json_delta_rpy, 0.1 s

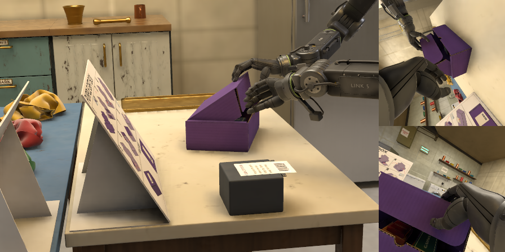R 485 -36 147, 59 42 -69, 76 1 65, 40, tips 14 13 104, 18 65 105, 4 67 105, -10 71 102, -23 67 92. L 426 221 139, 88 13 -46, -15 99 0, 16, tips 13 -25 104, 17 -53 105, 4 -53 105, -10 -54 102, -23 -56 92. Base. Camera 214 1699 497, 23 -94 -26, -97 -23 -3

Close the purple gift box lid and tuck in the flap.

{"right": {"position": {"x": -1.2, "y": -0.3, "z": -4.3}, "rotation": {"roll": -0.1, "pitch": -1.4, "yaw": 0.0}, "grip": 0.49}, "left": {"grip": 0.20}}
